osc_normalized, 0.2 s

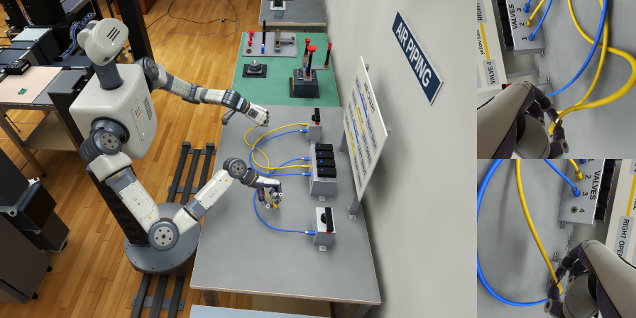R 638 -215 928, 41 -61 -68, 76 64 -12, 4, tips 18 32 108, 19 56 109, 7 46 63, -10 43 56, -22 42 51. L 580 267 926, 41 60 -68, -75 65 11, 3, tips 18 -33 107, 18 -57 108, 6 -46 62, -10 -43 56, -22 -42 51. Base. Camera 599 -877 1895, -9 68 -73, 99 10 -4

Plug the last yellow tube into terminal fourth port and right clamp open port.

[0.055, -0.029, 0.012, -0.010, 0.018, 0.122, 1.00, 0.000, 0.000, 0.000, 0.000, 0.000, 0.000, 0.000, 0.000, 0.000, 0.000, 0.000, 0.000, 0.000, 0.000, 0.000, 0.109, -0.281, 0.005, 0.005, 0.009, -0.132, 1.00, 0.000, -0.006, -0.007, 0.004, 0.007, -0.007, 0.000, 0.000, 0.000, 0.000, 0.000, 0.000, 0.000, 0.000, 0.000, 0.000, 0.000, 0.000]
